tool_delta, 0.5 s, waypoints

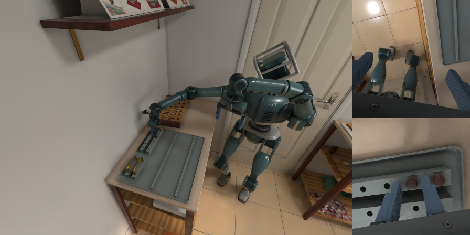R -184 795 888, -19 98 5, 24 0 97, 29. L 254 495 616, 0 100 0, -72 0 69, 110. Base. Camera 854, -1 60 80, 100 1 0

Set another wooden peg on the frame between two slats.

R499500505501499501471 L500500500 B501500500
